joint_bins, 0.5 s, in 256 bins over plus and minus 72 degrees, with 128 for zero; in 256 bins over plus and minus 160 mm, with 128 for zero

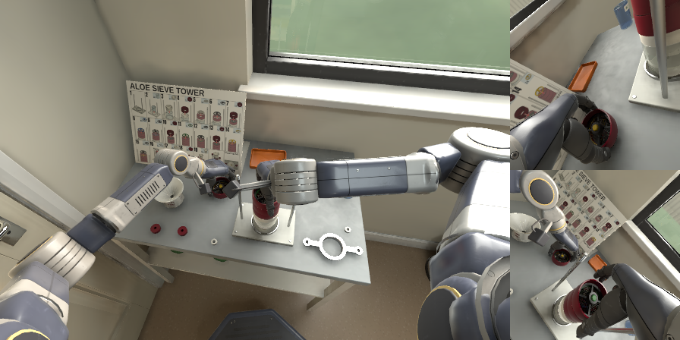R joints 34 80 -99 120 40 -84 85, 422 -64 185, 0 0 -100, 100 9 0, 92, tips 15 -7 125, 24 101 125, 6 100 125, -10 40 66, -22 39 60. L joints 32 49 -77 68 65 -51 -29, 561 72 28, 0 0 -100, -58 82 0, 70, tips 16 -5 124, 24 -89 125, 6 -90 125, -10 -43 56, -22 -42 51. Torso joints 609. Base. Head -5 52. Camera 109 -7 684, 62 -6 -79, -9 -100 0

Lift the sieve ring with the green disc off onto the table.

128 128 128 128 128 128 128 191 128 133 128 128 119 128 128 120 128 128 128 128 128 128 128 128 129 128 129 128 127 129 202 128 141 128 129 120 128 128 120 128 128 128 128 128 128 128 128 128 128 128 128 128
